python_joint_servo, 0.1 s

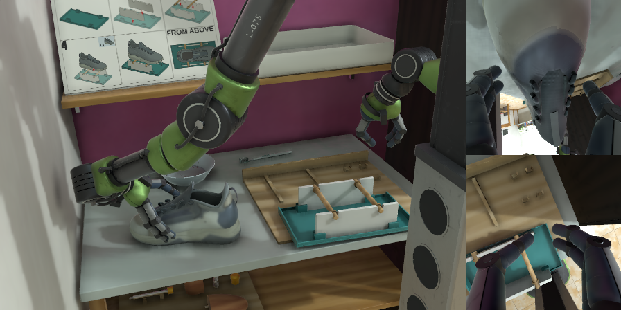R joints -29 -19 122 8 -66 127, 401 -90 948, 32 -26 -91, -33 -93 15, 26, tips 0 -22 145, 12 21 147, -12 21 146. L joints 55 22 43 64 -91 99, 422 443 825, 6 -64 -77, 90 -29 31, 116, tips 0 67 145, 12 -66 147, -12 -66 147. Torso joints 750. Base. Camera -628 509 1458, 89 -19 -42, -23 -97 -5
right.servo_j([-0.501, -0.333, 2.122, 0.141, -1.151, 2.219])
right.gripper.move(0.026)
right.move_thumb(0.000, -0.022, 0.145)
right.move_index(0.012, 0.021, 0.147)
right.move_middle(-0.012, 0.021, 0.146)
left.servo_j([0.969, 0.381, 0.743, 1.116, -1.586, 1.727])
left.gripper.move(0.116)
left.move_thumb(0.000, 0.067, 0.145)
left.move_index(0.012, -0.066, 0.147)
left.move_middle(-0.012, -0.066, 0.147)
torso.move(0.750)
base.move(0.000, 0.000, 0.000)

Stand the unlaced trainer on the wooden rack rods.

right.servo_j([-0.406, -0.287, 2.161, 0.084, -1.189, 2.284])
right.move_thumb(0.000, -0.021, 0.145)
left.servo_j([0.953, 0.380, 0.694, 1.123, -1.550, 1.687])
left.move_thumb(0.000, 0.068, 0.145)
